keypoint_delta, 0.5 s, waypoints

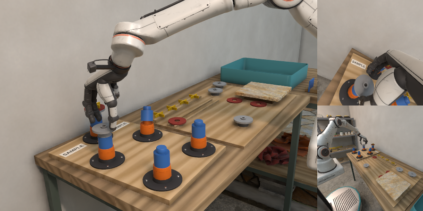R -190 373 924, 0 100 0, -69 0 73, 73, tips 22 17 177, 34 111 178, 9 110 178, -14 60 80, -31 60 72. Base. Camera 1355, -1 34 94, 100 4 0

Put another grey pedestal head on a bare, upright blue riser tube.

R557470581505501474494500525t500492500i500514500m500514500r500497511l501497509 B500500500
